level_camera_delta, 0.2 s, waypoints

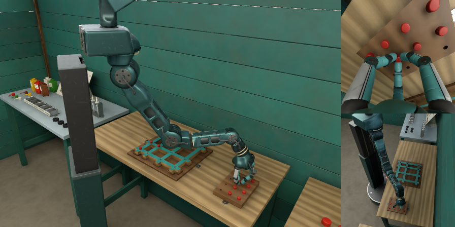R 349 797 959, 0 100 0, -96 0 29, 10, tips 0 -13 152, 12 7 152, -12 7 152. Base. Camera 836, 1 43 90, 100 -2 0

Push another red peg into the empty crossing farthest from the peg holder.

R499501500500500500490t500513493i484490490m515492491 B500500500
